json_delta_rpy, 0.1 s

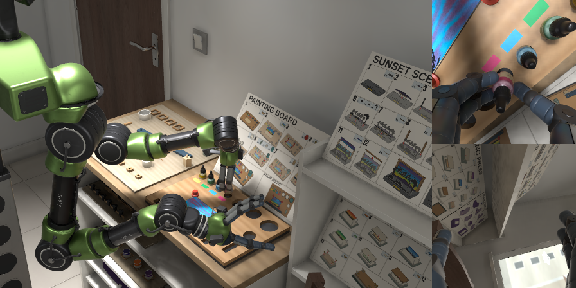R 397 -550 1040, 68 -69 24, -17 17 97, 126, tips 0 -75 146, 12 74 147, -12 74 147. L 589 -196 885, -5 -3 -100, 81 58 -6, 16, tips 0 18 145, 12 -15 146, -12 -15 146. Base. Camera -434 -1352 1952, 55 66 -51, 77 -64 1

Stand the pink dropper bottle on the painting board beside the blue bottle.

{"left": {"position": {"x": 0.7, "y": 0.0, "z": -1.5}, "grip": 0.01}}
